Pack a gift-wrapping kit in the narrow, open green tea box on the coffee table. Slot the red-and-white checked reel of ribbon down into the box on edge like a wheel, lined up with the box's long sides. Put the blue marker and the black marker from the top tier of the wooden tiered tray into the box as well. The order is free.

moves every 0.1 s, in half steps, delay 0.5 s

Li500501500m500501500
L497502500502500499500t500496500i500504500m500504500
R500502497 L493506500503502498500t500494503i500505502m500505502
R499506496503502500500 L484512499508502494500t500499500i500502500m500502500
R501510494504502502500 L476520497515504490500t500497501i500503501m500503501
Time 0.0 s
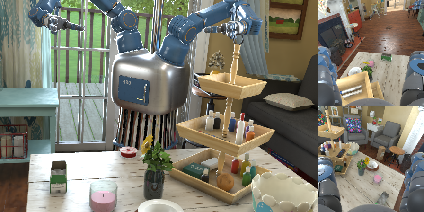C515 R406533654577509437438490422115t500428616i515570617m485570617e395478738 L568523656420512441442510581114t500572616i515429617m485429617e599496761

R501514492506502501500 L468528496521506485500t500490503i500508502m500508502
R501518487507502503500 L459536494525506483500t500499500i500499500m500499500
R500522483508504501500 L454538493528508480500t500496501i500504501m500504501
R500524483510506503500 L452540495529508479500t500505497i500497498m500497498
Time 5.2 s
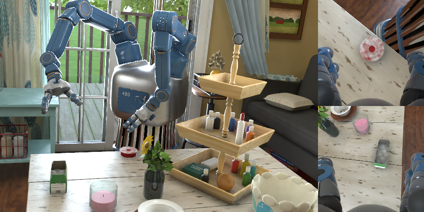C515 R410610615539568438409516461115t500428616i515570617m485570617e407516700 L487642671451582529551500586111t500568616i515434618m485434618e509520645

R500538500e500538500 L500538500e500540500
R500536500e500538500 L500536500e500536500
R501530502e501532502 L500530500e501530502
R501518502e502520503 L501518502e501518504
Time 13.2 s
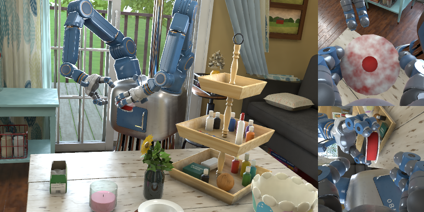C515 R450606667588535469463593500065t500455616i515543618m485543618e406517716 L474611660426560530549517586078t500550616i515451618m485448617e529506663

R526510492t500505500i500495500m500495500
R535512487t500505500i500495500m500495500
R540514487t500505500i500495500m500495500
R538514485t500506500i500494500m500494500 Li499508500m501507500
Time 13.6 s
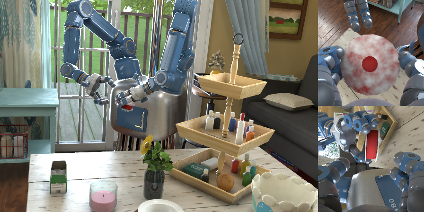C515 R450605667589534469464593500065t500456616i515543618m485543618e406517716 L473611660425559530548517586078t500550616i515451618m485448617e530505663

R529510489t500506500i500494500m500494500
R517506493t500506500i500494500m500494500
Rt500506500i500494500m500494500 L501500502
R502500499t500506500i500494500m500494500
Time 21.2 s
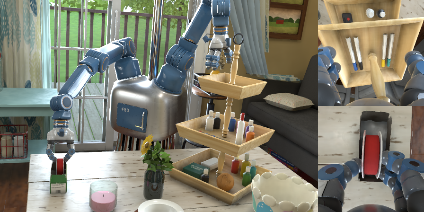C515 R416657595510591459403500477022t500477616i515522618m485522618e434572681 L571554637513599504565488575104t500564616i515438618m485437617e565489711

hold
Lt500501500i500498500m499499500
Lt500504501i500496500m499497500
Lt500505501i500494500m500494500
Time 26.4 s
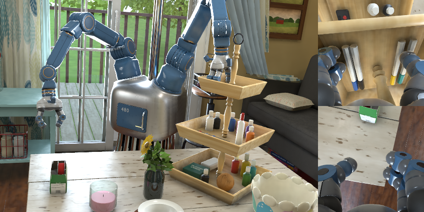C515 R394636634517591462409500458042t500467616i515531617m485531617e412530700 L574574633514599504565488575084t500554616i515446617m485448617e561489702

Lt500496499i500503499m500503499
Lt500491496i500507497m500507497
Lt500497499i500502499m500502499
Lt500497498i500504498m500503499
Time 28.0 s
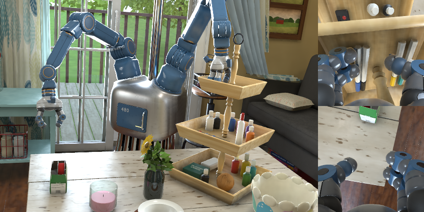C515 R394636634517591462409500458042t500467616i515531617m485531617e412530700 L574575633514599504565488575037t500531608i515471609m485471609e561489702

L500514500496500505500m500498500
L500514500495500503500i500495504m500498501
L499516498497500502500i500494505m500497502
L498516497498500501500i500493505
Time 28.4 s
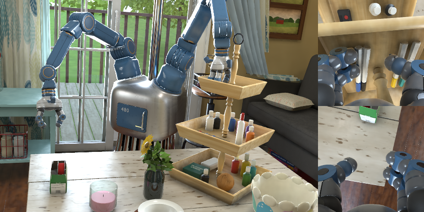C515 R394636634517591462409500458042t500467616i515531617m485531617e412530700 L574575633512599501565492575036t500531608i515472607m485472609e562489703

L497516495498500501500i500492506
L497516495498500501500i500491506m500495503
Li500490507
L500514500502500499500i500490506
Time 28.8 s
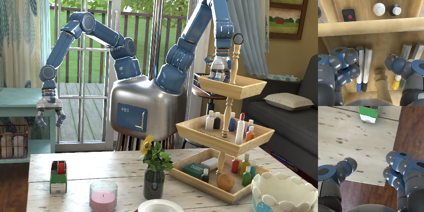C515 R394636634517591462409500458042t500467616i515531617m485531617e412530700 L573576633508600497565497576036t500531608i515473607m485472608e562489704

Li500496502m499496504
L505510504502500499500i500503498m499496504
L505510504i500505497
Li499505497m500502499
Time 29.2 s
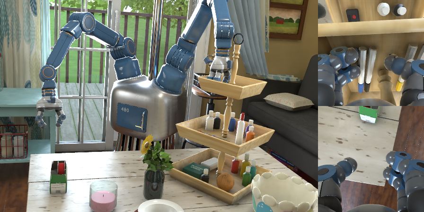C515 R394636634517591462409500458042t500467616i515531617m485531617e412530700 L572576632505600494565501576036t500531608i515472608m485472608e563489704

Lm500503498
L500502500t500496500i500506499m500501498
L499502498i500505500m500505499
L496502498t500496500m500505499
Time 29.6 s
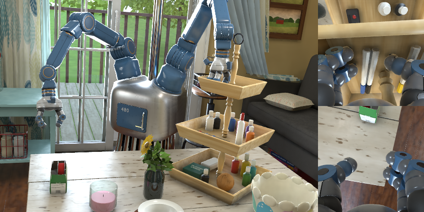C515 R394636634517591462409500458042t500467616i515531617m485531617e412530700 L572578632505600494566501576041t500531608i516467611m485467611e563489704

L495502496t500496501i500505501m500505500
L495502496t500496501i500505500m500505500
Lt500496501i500505500m500505500
L498502497t500495500i500506499m500505500
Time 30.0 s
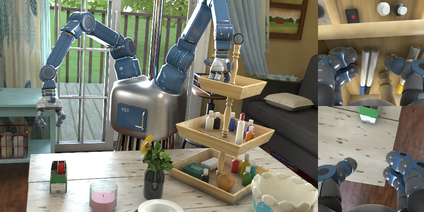C515 R394636634517591462409500458042t500467616i515531617m485531617e412530700 L573578632506600495565500576036t500529607i515472609m485469610e562489704

Lt500495500i500505500m500505500
Lt500498500i500505500m500505500
Lt500498499i500502499m500502499
L499504498t500496497i500503497m500503497
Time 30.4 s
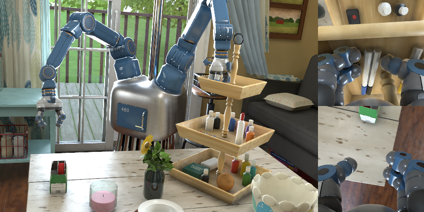C515 R394636634517591462409500458042t500467616i515531617m485531617e412530700 L572578631506600495565500576028t500525608i515476610m485474609e562489703

Lt500494496i500504497m500504497
Lt500495497m500503498
R500500500 Lm500504498
hold
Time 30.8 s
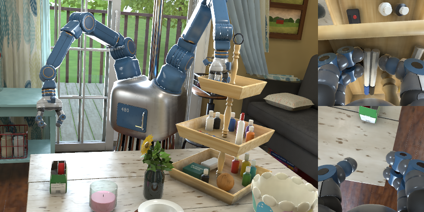C515 R394636634517591462409500458042t500467616i515531617m485531617e412530700 L571578631506600495565500576020t500522608i515481610m485478610e562489703

hold
Lt500496498
Lm500503498
hold
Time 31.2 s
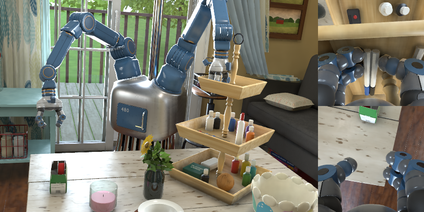C515 R394636634517591462409500458042t500467616i515531617m485531617e412530700 L571578631506600495565500576019t500522607i515481609m485478609e562489702

L500500500
L500496500m500503499
L499490498
L497482500
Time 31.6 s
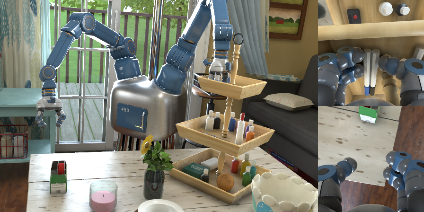C515 R394636634517591462409500458042t500467616i515531617m485531617e412530700 L571578631506600495565500576019t500522607i515481609m485478609e562489702

L494470499
L492460496
L484450492
L476444487
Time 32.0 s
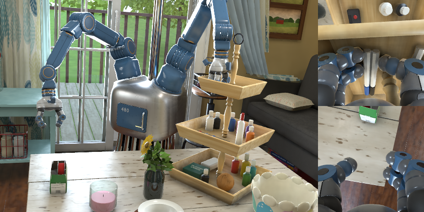C515 R394636634517591462409500458042t500467616i515531617m485531617e412530700 L571578631506600495565500576019t500522607i515481609m485478609e562489702

L465444481500498503500
L452448473498496504500
L439460465496492508500
L425470460494488512500
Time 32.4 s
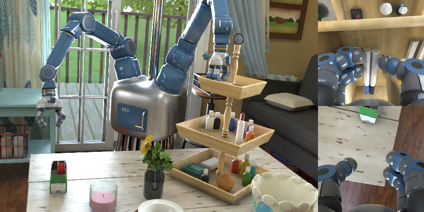C515 R394636634517591462409500458042t500467616i515531617m485531617e412530700 L570570630506600495565500576019t500522607i515481609m485478609e562489705

L417480455493484515500t500496499
L411488453492482516500
L408490452492482516500
L408490452490480517500t500496498
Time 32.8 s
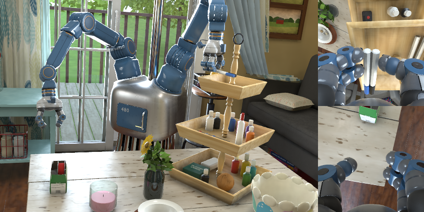C515 R394636634517591462409500458042t500467616i515531617m485531617e412530700 L562560626504600494564502577019t500522607i515481609m485478609e562489704

L408496452491480519500
L410506456493480517500
L412518459494476519500
L415528462494474519500
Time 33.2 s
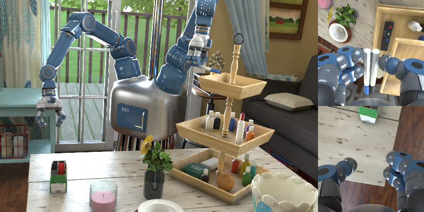C515 R394636634517591462409500458042t500467616i515531617m485531617e412530700 L542555614494599488553513584020t500522608i515481609m485478609e557489698

L416540464495472521500e458506468
L415548467496472522500e455508468
L415550467497470520500e459514466
L418550467497470520500e457518464
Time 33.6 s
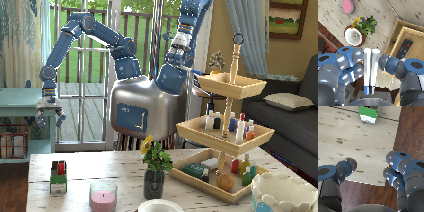C515 R394636634517591462409500458042t500467616i515531617m485531617e412530700 L522555604484597481536524590020t500522608i515481609m485478609e550490690

L417550465498470521500
L417552465498470521500
L417552465495470521500
L418550467495470521500
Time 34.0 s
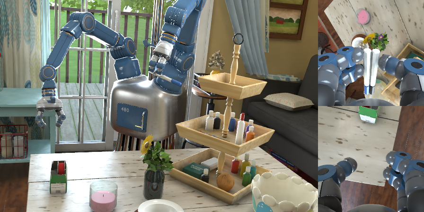C515 R394636634517591462409500458042t500467616i515531617m485531617e412530700 L502564596474593474512530595020t500522608i515481609m485478609e541492682

L418550467496470522500
L417552465498470521500
L417552465498472521500
L417552468495472521500
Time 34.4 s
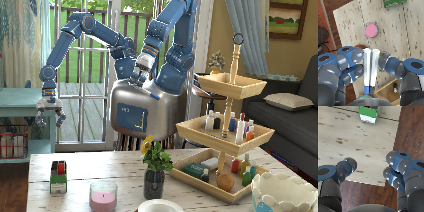C515 R394636634517591462409500458042t500467616i515531617m485531617e412530700 L484576588467588466485531594019t500522608i515481609m485478609e530497674

L420554473494474523500
L421558478492478527500
L421562482491482529500
L422566486489484530500
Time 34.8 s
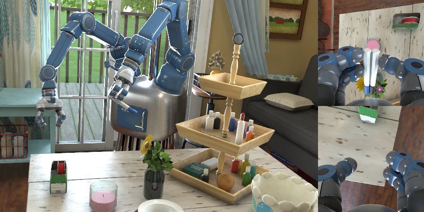C515 R394636634517591462409500458042t500467616i515531617m485531617e412530700 L465587581463582456460528587019t500522608i515481609m485478609e517504666

L423568488487484531500
L423568488487486531500i500503498
L423568488489486532500t500496497
L424566490487486534500
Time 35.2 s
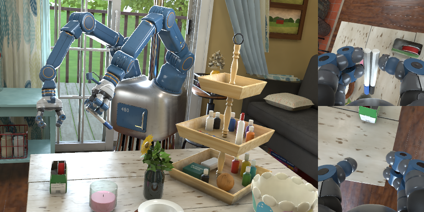C515 R394636634517591462409500458042t500467616i515531617m485531617e412530700 L446600575457573446440522577019t500522608i515481609m485478609e505516660

L433558491488488528500i500504498
L445548492490490524500t500496498
L462534495493494517500
L478522496494496509500
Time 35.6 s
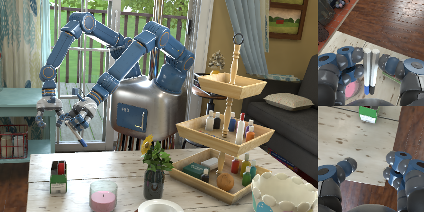C515 R394636634517591462409500458042t500467616i515531617m485531617e412530700 L429615572449557436428512568020t500522608i515481609m485478609e501533651

L489508498496498505500
hold
hold
hold
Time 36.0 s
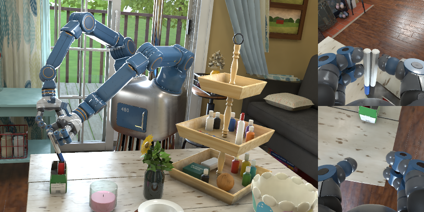C515 R394636634517591462409500458042t500467616i515531617m485531617e412530700 L415627571445542428421501561019t500521607i515481609m485478609e496557647

hold
hold
hold
L501498502
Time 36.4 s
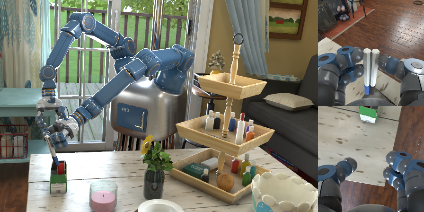C515 R394636634517591462409500458042t500467616i515531617m485531617e412530700 L412629570445539426420500560019t500521608i515481609m485478609e494563647

hold
hold
hold
hold
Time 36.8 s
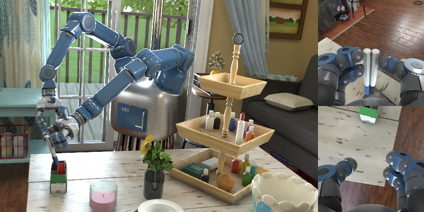C515 R394636634517591462409500458042t500467616i515531617m485531617e412530700 L412629570445539426420500560019t500521608i515481609m485478609e494563647

hold
hold
hold
hold
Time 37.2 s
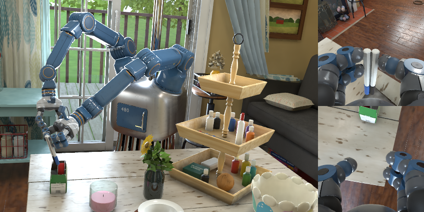C515 R394636634517591462409500458042t500467616i515531617m485531617e412530700 L413629570445539426420500560019t500521608i515481609m485478609e494563647

hold
L500504500
L501512502501500502500
L502524503501500504500
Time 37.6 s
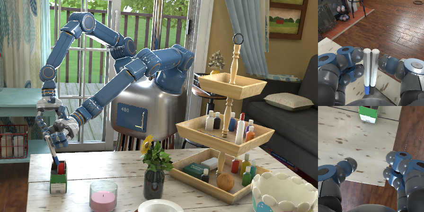C515 R394636634517591462409500458042t500467616i515531617m485531617e412530700 L413629570445539426420500560019t500521608i515481609m485478609e494563647

L502532503502498506500
L502542503502498506500
L502544503502498506500
L506544505
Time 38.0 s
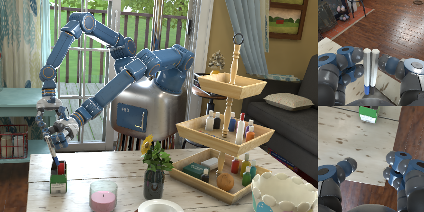C515 R394636634517591462409500458042t500467616i515531617m485531617e412530700 L413629570445539426420500560019t500521608i515481609m485478609e494563647

L506542508501500502500
L505542511501500502500
L509540509
L509538509
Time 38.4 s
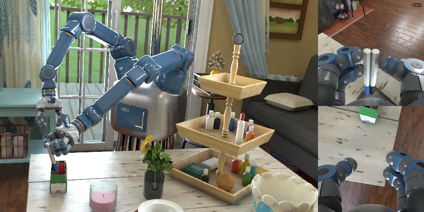C515 R394636634517591462409500458042t500467616i515531617m485531617e412530700 L413638571444537426419496559019t500521608i515481609m485478609e494570647

L506534508m500504498
L503526508
L503520505
L502514503
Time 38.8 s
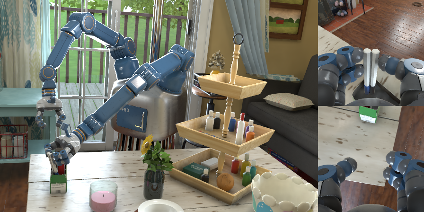C515 R394636634517591462409500458042t500467616i515531617m485531617e412530700 L414648572444537426419494559019t500521608i515481609m485478609e495579648

L502508503
hold
hold
hold
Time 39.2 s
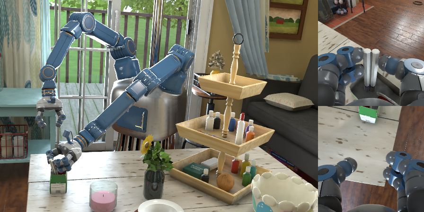C515 R394636634517591462409500458042t500467616i515531617m485531617e412530700 L415654574444537426419494559019t500521608i515481609m485478609e495585649

hold
hold
hold
hold
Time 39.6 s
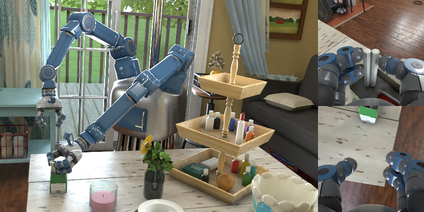C515 R394636634517591462409500458042t500467616i515531617m485531617e412530700 L416656574444537426419494559019t500521608i515481609m484478609e495587649

Lt500498499i500502499m500502499
Lt500499500i500501500m500501500
Lt500501500i500499500m500499500
Lt500502500i500498500m500498500
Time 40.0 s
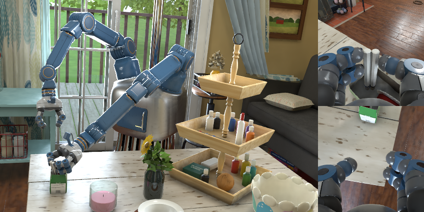C515 R394636634517591462409500458042t500467616i515531617m485531617e412530700 L416656574444537426419494559019t500521608i515481609m484478609e495587649

Lt500502500i500497500m500497500
Lt500506500i500493500m500494500
Lt500510500i500490500m500491500
Li500491500m500493500
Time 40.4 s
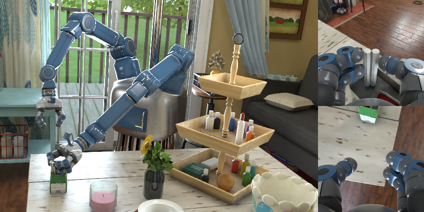C515 R394636634517591462409500458042t500467616i515531617m485531617e412530700 L416656574444537426419494559020t500522608i515480610m484478610e495587649

hold
hold
hold
hold
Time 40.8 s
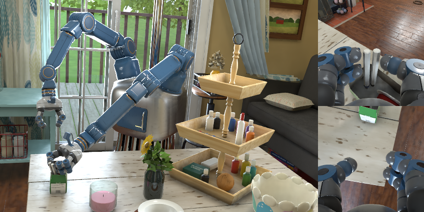C515 R394636634517591462409500458042t500467616i515531617m485531617e412530700 L416656574444537426419494559028t500526608i515476610m484474610e495587649

L501498502
L502494503
L506488505
L510482510
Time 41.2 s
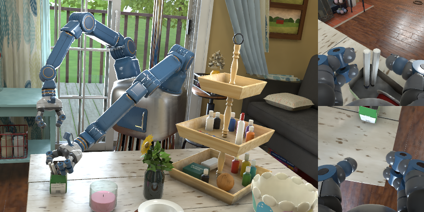C515 R394636634517591462409500458042t500467616i515531617m485531617e412530700 L416656574444537426419494559041t500533608i515469610m484469610e495587649

L513474518
L515464521
L519454523
L520444525e518428485
